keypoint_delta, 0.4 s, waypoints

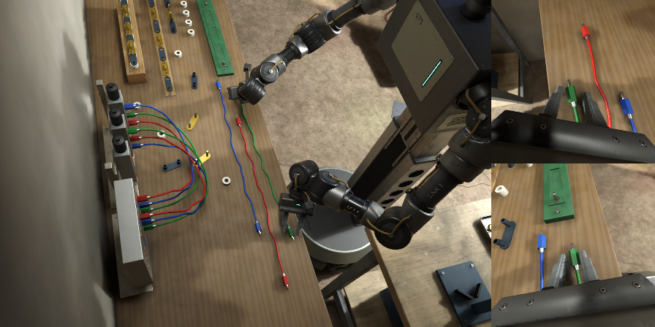R 96 1246 1025, -19 77 61, 95 0 30, 25. L 281 1246 455, -8 76 -64, -99 -1 12, 38. Base. Camera 2125, 9 87 49, 99 -10 0

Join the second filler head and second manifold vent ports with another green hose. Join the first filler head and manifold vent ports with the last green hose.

R502503500 L500502500501502500501501500 B500500500
